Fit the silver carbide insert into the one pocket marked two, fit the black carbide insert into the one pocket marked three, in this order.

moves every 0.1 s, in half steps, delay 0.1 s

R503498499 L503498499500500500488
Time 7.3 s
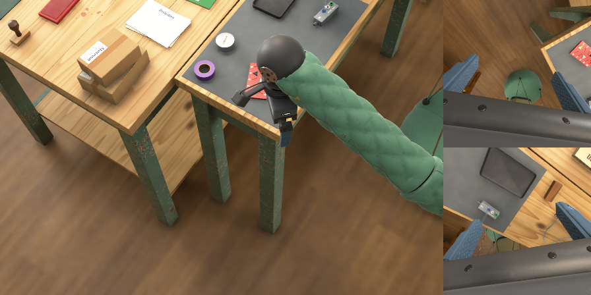C562 R528775565500600500482500598110e581774666 L512773411500600500482500598110e612771354

L502502512500504500500e489496510
L499508528500508500476e487484514
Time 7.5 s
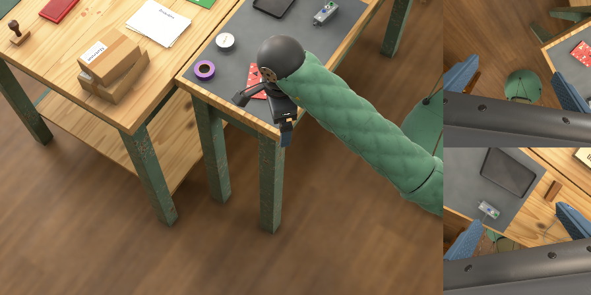C562 R528775565500600500482500598110e581774666 L512773411500600500482500598110e612771354

L497516551500514500500e485470520
L496522570500516500488e483462525
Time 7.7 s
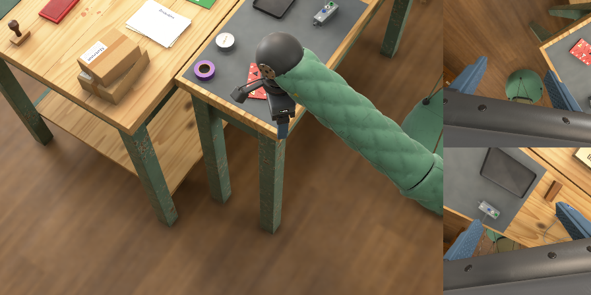C562 R528775565500600500482500598110e581774666 L511775414500600500486500599086e612769355

L493530582500518500500e480456531
L491534586502520501488e474466535
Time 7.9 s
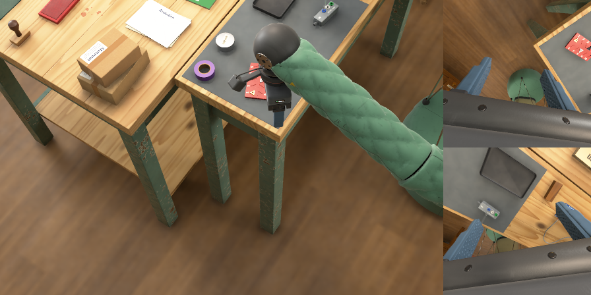C562 R528775565500600500482500598110e581774666 L511778423501600499492501600075e611764356

R503496499 L492540588502524501500e461492540
L492544593502526501488e450512546
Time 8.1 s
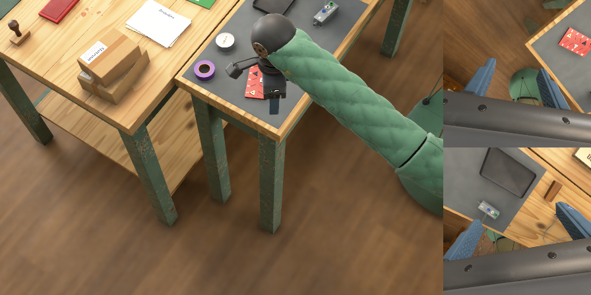C562 R528775565500600500482500598110e581774666 L510782432500600500500500600063e610760359

L491548590500526500500
L491550586499526502488
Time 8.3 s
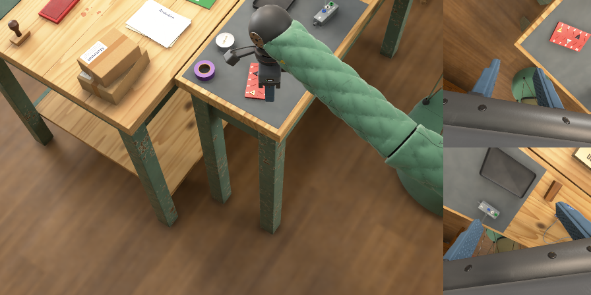C562 R528775565500600500482500598110e581774666 L508787442501600500510500600051e605760363

L494556585502528501500
L494556580502526501488
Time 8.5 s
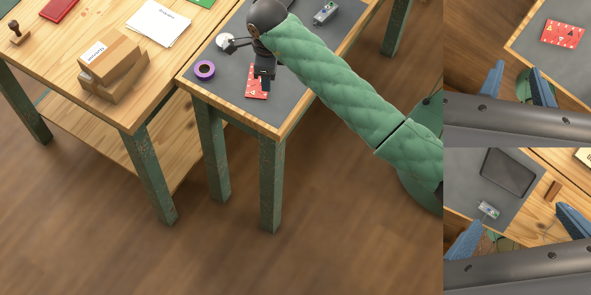C562 R528775565500600500482500598110e580774666 L507793451500600499519501598039e601762367

L495564576502526501500e453534547
R503496497 L494568574500528500492e459532545
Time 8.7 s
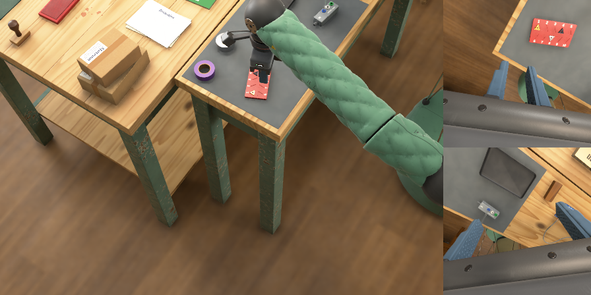C562 R528775565500600500482500598110e581774666 L506799460500600500529500596027e597766371

L495572567500528500500
L494578563502526501500
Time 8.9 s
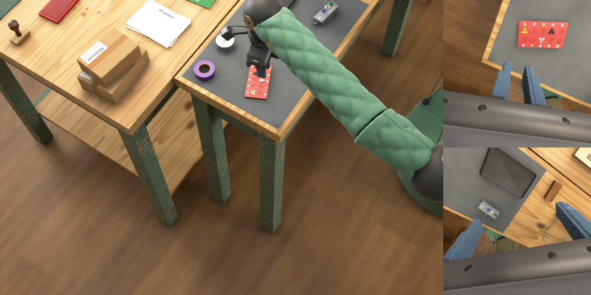C562 R528775565500600500482500598110e580774666 L506807467501600500538500592019e593768375

L497578553502524501500
L498572539500522500500
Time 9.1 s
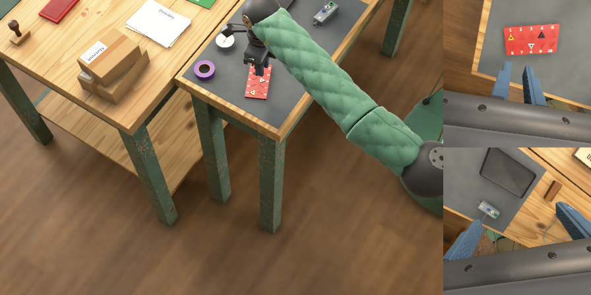C562 R528775565500600500482500598110e580774666 L505816474500600500547500588019e590773379

L501562529499522502500e477536527
L500550520501520503500e486526518
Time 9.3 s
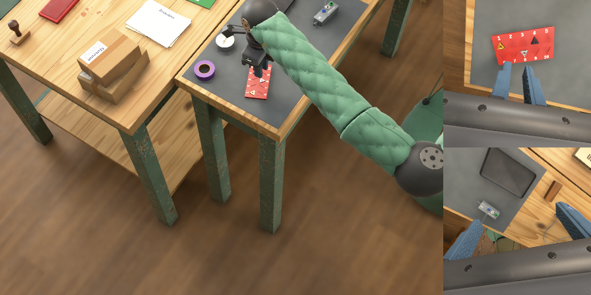C562 R528775565500600500482500598110e580774666 L505823478501600499554500584019e587777382

L502534512502516501500e490522513
L502522505500514500500e490520513
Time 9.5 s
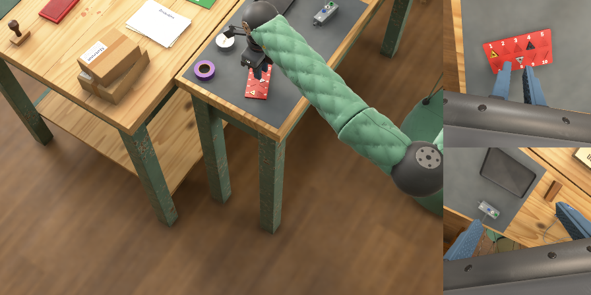C562 R528775565500600500482500598110e580774666 L504828479500600500560500580019e586779383

L501510503500510500500
L502502501
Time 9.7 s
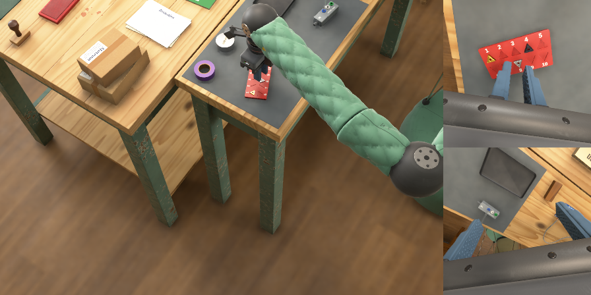C562 R528775565500600500482500598110e580774666 L504831480500600500564500577019e586780383

hold
hold
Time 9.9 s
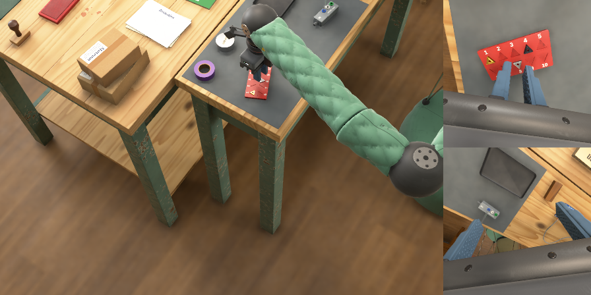C562 R528775565500600500482500598110e580774666 L504831480500600500564500577019e586781383

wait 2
L503496497
L505494498
hold
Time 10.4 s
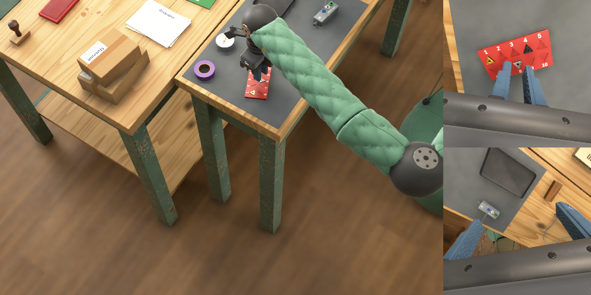C562 R528775565500600500482500598110e580774666 L504831480500600500564500577019e586781383

hold
hold
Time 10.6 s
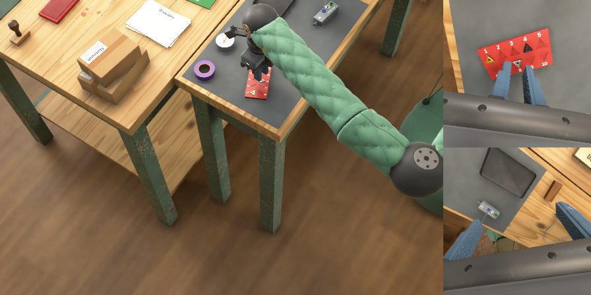C562 R528775565500600500482500598110e580774666 L505830480500600500564500577019e586781383

L502508496
L502518496
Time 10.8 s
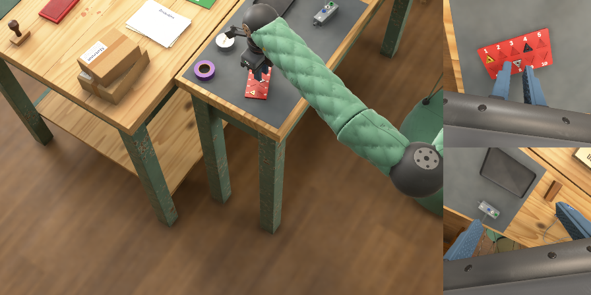C562 R528775565500600500482500598110e580774666 L505831480500600500564500577019e586781383

L503522497
L503516497
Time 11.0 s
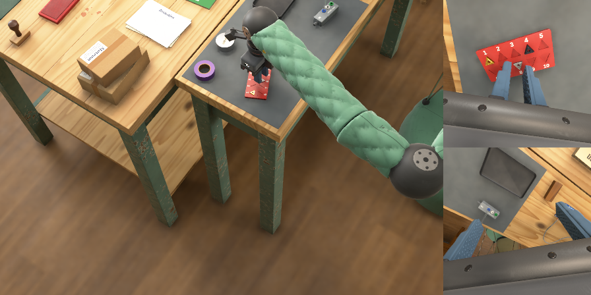C562 R528775565500600500482500598110e580774666 L505833480500600500564500577019e586782383

L503512497
L503508499
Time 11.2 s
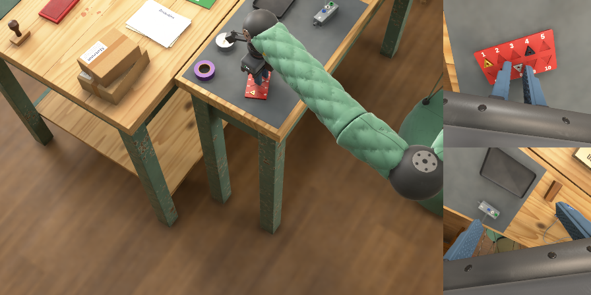C562 R528775565500600500482500598110e580774666 L505835480500600500564500577019e586783383

L503506499
hold
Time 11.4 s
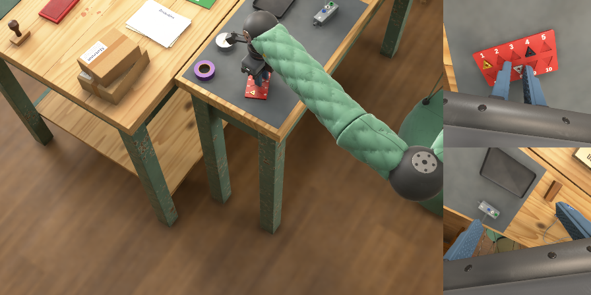C562 R528775565500600500482500598110e580774666 L505836480500600500564500577019e586784382

hold
L501498498500500500481
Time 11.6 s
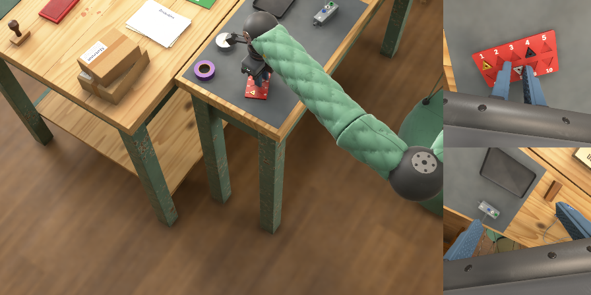C562 R528775565500600500482500598110e580774666 L505837480500600500564500577019e586784382

hold
hold
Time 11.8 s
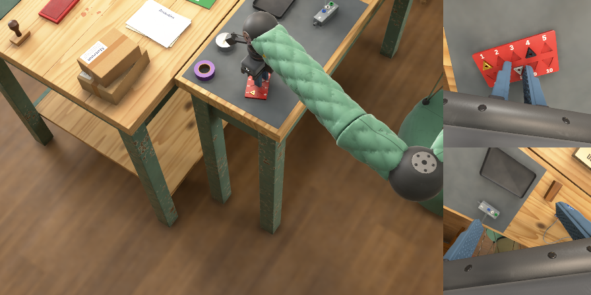C562 R528775565500600500482500598110e580774666 L505837480500600500564500577013e586784382

L503496499
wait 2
L503492499
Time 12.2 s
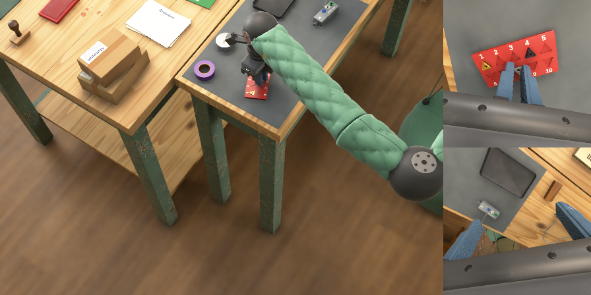C562 R528775565500600500482500598110e580774666 L505837480500600500564500577012e586784383

L503488499500504500500
L500486496500518500500
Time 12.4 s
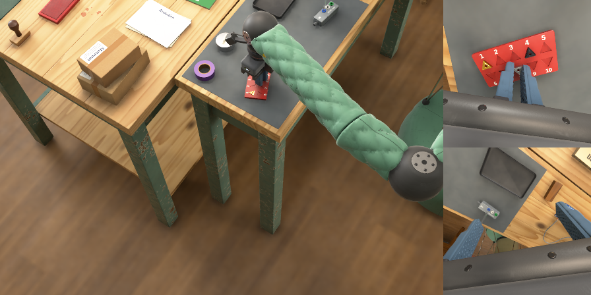C562 R528775565500600500482500598110e580774666 L505836480500600500564500576012e586784383

L496488494501534498500
L493490491502550496500
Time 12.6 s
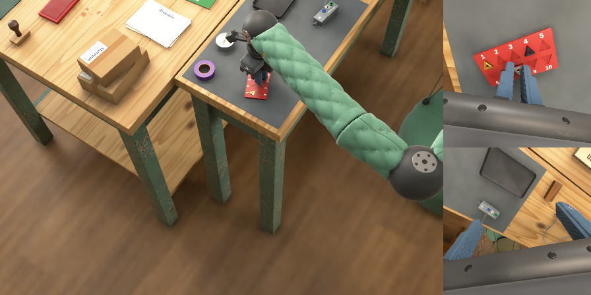C562 R529775565500600500482500598110e580774666 L504835479500600500571500571012e586784383

L493492491502558496500e493504512
L491494490502566496500e492502514
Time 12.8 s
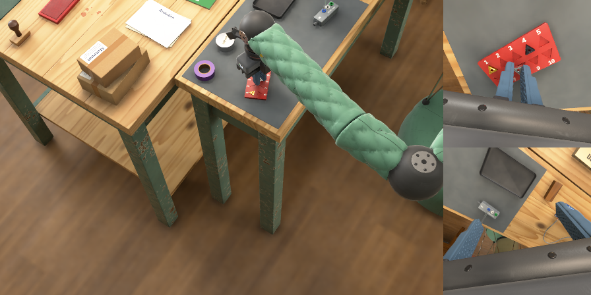C562 R528775565500600500482500598110e580774666 L503835479502600500583498556012e586784383

L490494489502570496500e488508519
L490498489502568496500e488512519
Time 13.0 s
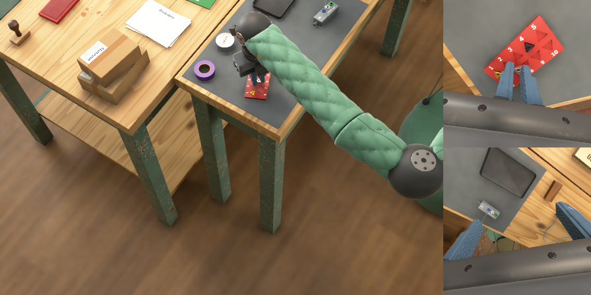C562 R528775565500600500482500598110e580774666 L502834477504600500594497534012e586783383

L491500490502566496500e488512519
L493502491502556496500e488512519
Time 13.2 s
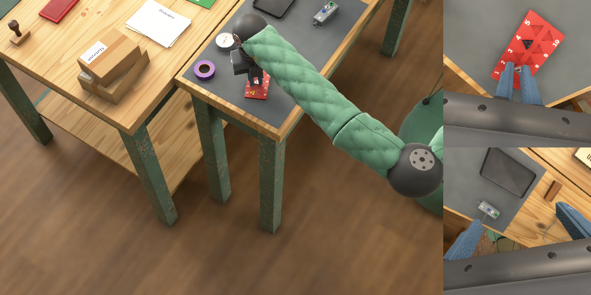C562 R528775565500600500482500598110e580774666 L501834477505600500599495510012e585784384

L494502493502544496500
L496504494501526498500
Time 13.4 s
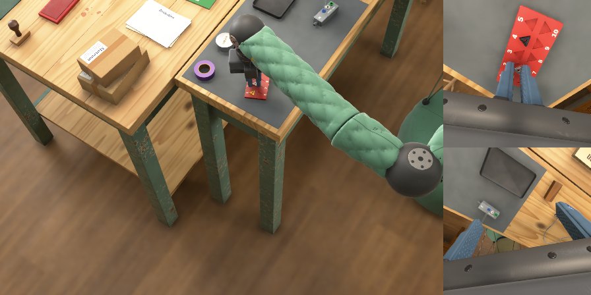C562 R528775565500600500482500598110e580774666 L500835476507600499599493490012e585784385

hold
L503500499
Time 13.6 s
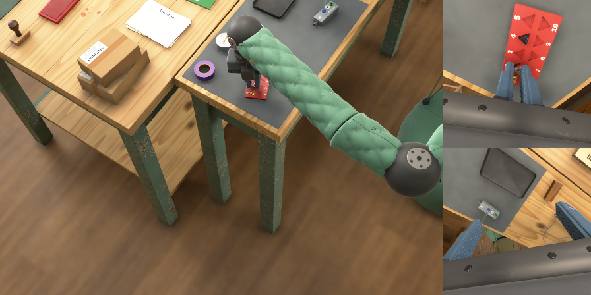C562 R528775565500600500482500598110e580774666 L499835475507600499598493483012e584785385

hold
hold
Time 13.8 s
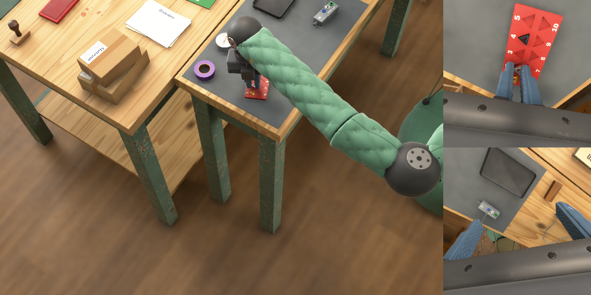C562 R528775565500600500482500598110e580774666 L499836476507600499598493483012e584785385

hold
L501500498
L501502498
hold
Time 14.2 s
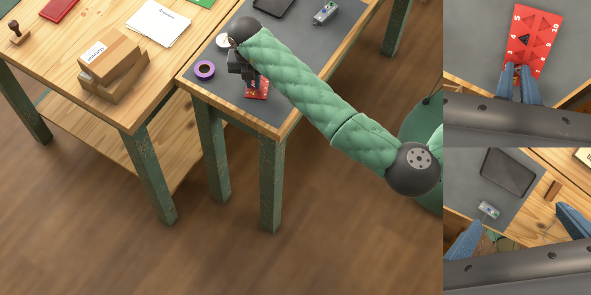C562 R528775565500600500482500598110e580774666 L499836476507600499598493483012e584785386

L503500499
hold
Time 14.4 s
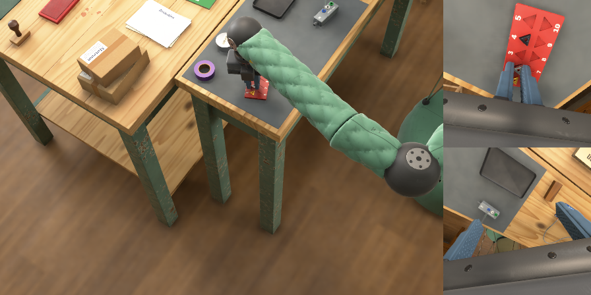C562 R528775565500600500482500598110e580774666 L499836476507600499598493483012e584785386

L500498500500502500500
L498498499
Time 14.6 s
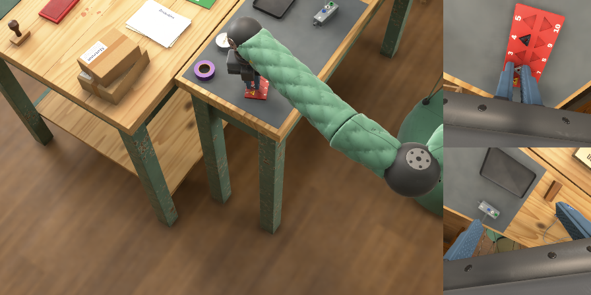C562 R528775565500600500482500598110e580774666 L499837476507600499598493483012e584786386

L498498499
L501498498502500505500
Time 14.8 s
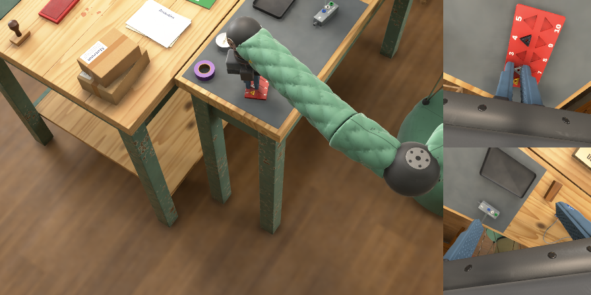C562 R528775565500600500482500598110e580774666 L499837476507600499598493482012e584786386

L503498499502500510500
L505498498502500510500
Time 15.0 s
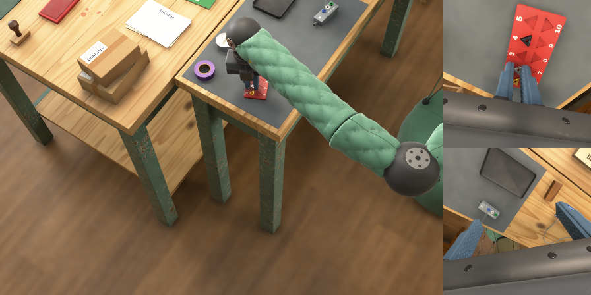C562 R528775565500600500482500598110e580774666 L498837476506600499598494482012e584786386

L503498497500500509500
L503498499
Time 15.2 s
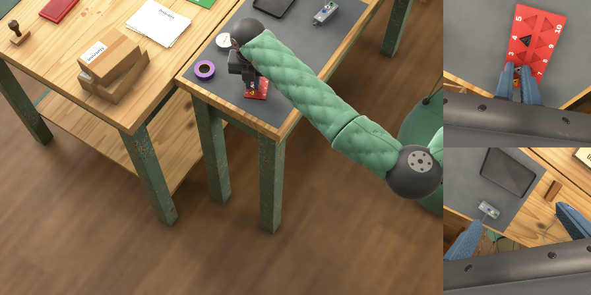C562 R528775565500600500482500598110e580774666 L499837476502600500598498482012e585786384

hold
hold
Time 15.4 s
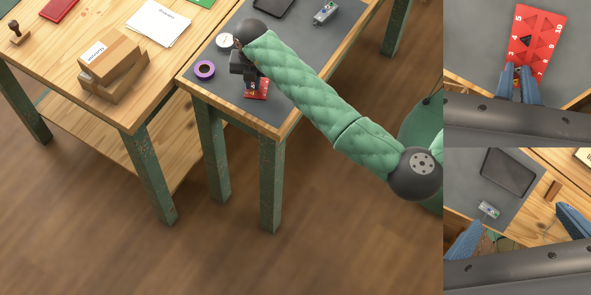C562 R529775565500600500482500598110e580774666 L499837476500600500598500482012e586786383

hold
L503498499500500500510
L503498499500500500507
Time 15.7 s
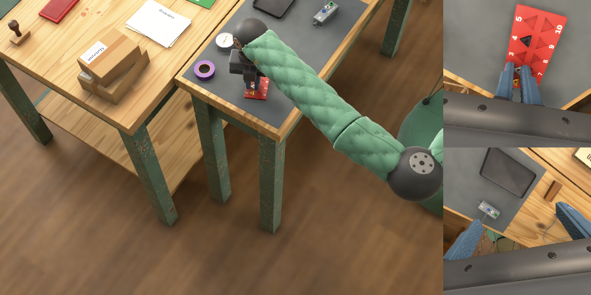C562 R528775565500600500482500598110e580774666 L499837476500600500598500482012e586786383

hold
hold
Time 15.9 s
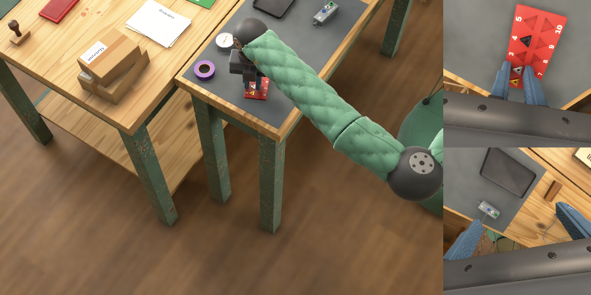C562 R528775565500600500482500598110e580774666 L499837476500600500598500482022e585786383

L503496499
L503490499
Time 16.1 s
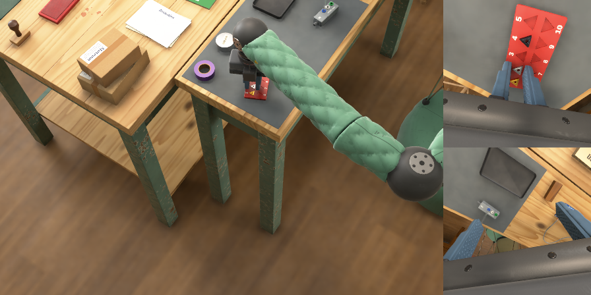C562 R528775565500600500482500598110e580774666 L499837476500600500598500482019e585786383

L502484501
L504482511
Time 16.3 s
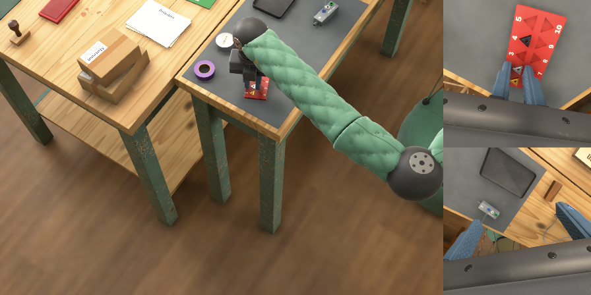C562 R528775565500600500482500598110e580774666 L499836476500600500598500482019e585786383

L507484523
L508486532
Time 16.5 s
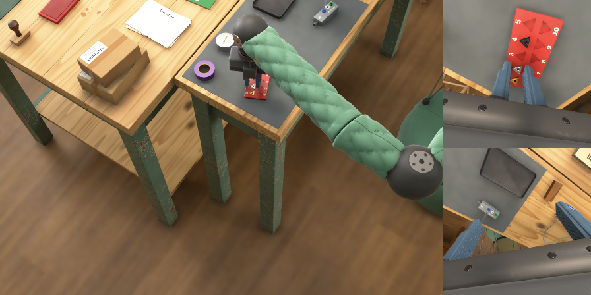C562 R529775565500600500482500598110e580774666 L499835477500600499598500482019e585785384

L508490536e483498530
L507496534
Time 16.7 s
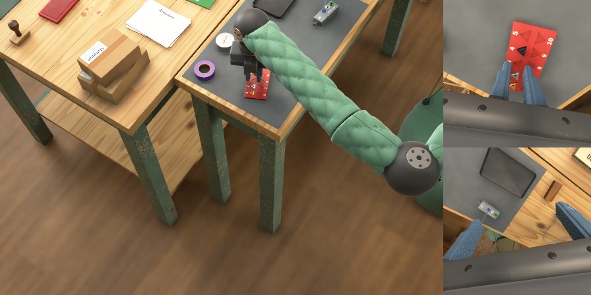C562 R528775565500600500482500598110e580774666 L500834481500600499598500482019e584785386

L507500529
L506502516
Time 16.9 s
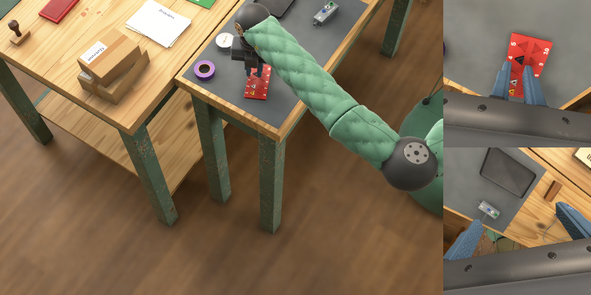C562 R528775565500600500482500598110e580774666 L500834485500600499598500482019e583784388

hold
L503496499
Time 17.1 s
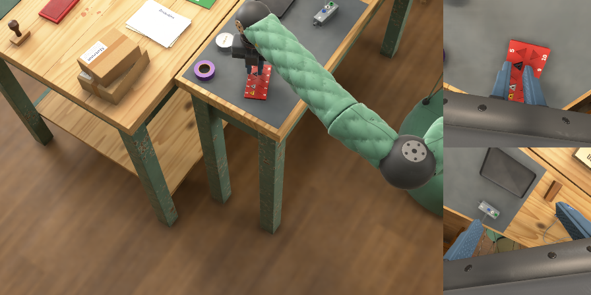C562 R528775565500600500482500598110e580774666 L500834486500600499598500482019e582784389

L503496499
hold
L503502499
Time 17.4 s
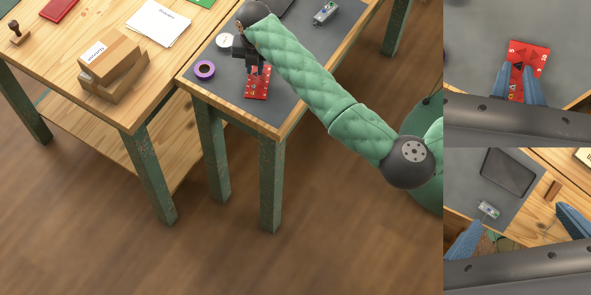C562 R529775565500600500482500598110e580774666 L501834486500600500598500482019e582784389

L503506499
L503508499
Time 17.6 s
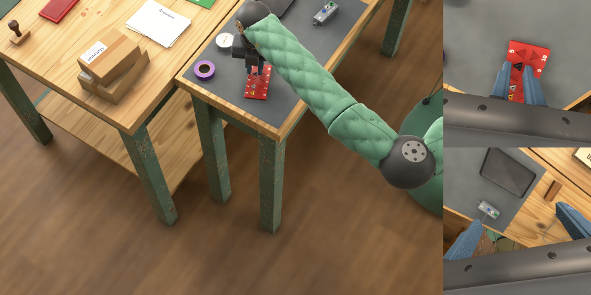C562 R529775565500600500482500598110e580774666 L501835486500600500598500482019e582784389

L503508497
L503506497
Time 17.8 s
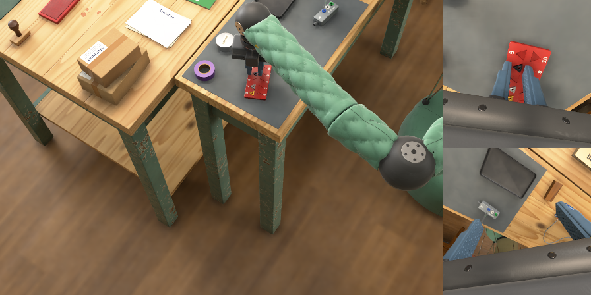C562 R528775565500600500482500598110e580774666 L501836486500600500598500482019e582785389

L503502499
hold
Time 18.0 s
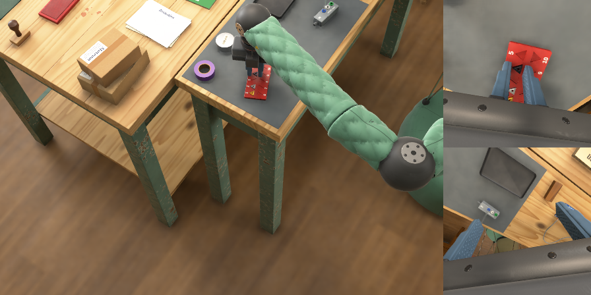C562 R528775565500600500482500598110e580774666 L501837486500600500598500482019e582786389

L503498499502500501481
hold
L503498499500500500500
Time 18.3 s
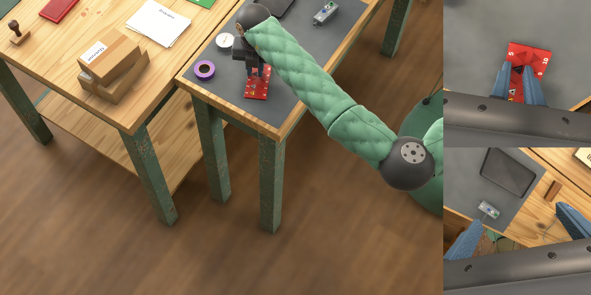C562 R528775565500600500482500598110e580774666 L501837486500600500598500482019e582786389

L503496499
hold
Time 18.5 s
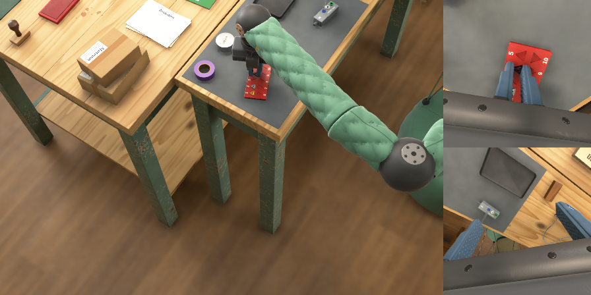C562 R528775565500600500482500598110e580774666 L501837486500600500598500482012e582786389

hold
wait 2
L503492499
